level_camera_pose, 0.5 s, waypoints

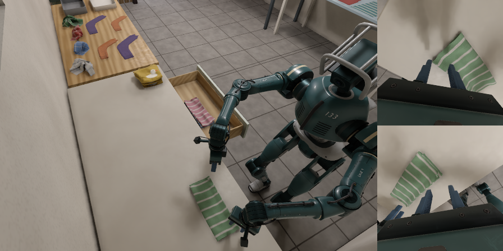R 124 901 516, -1 99 -14, 11 14 98, 40. L 209 965 271, -11 99 8, -84 -14 52, 41. Base. Camera 1879, 1 77 64, 100 -1 0
R531725379499599486511514598040 L552741318489599508416486552041 B500500500

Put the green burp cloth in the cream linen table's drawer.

R524746375499599486511514598040 L552745318488599508416486552041
